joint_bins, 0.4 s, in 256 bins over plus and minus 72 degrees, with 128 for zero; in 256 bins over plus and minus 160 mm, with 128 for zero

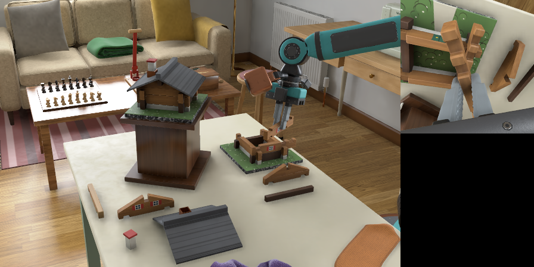R joints 27 -14 121 16 69 -74, 495 -154 122, 20 20 -96, -67 74 1, 13. Base. Camera 945 1125 713, -14 -89 -42, -99 16 0

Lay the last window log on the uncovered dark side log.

135 136 123 125 118 157 1 128 128 128
